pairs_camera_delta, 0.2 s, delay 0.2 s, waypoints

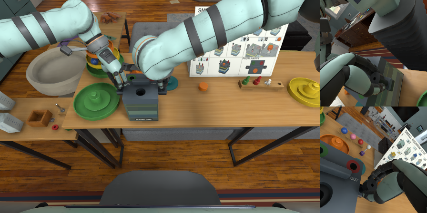R 12 -83 508, -1 55 83, 40 -76 51, 22, tips 12 22 104, 20 57 105, 5 57 106. L -147 -82 508, 0 55 83, -80 -50 33, 21, tips 14 -22 104, 21 -55 105, 6 -57 105. Base. Head 0 54. Camera 548, 0 -55 -83

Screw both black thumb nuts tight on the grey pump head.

R: position x=+2 y=-1 z=-2 rotation rx=-0.1 ry=+2.6 rz=+3.1 grip=-14 thumb thumb_x=+1 thumb_y=+9 thumb_z=-2 index index_x=-1 index_y=-3 index_z=-1 middle middle_x=+0 middle_y=-5 middle_z=-2 | L: position x=+2 y=-1 z=-2 rotation rx=-0.1 ry=+2.3 rz=+3.3 grip=-15 thumb thumb_x=+0 thumb_y=-14 thumb_z=-4 index index_x=-2 index_y=+9 index_z=-2 middle middle_x=+0 middle_y=+7 middle_z=-2 | base forward=+0 left=+0 turn_left=+0.0 | head pan=-0.2 tilt=-0.1
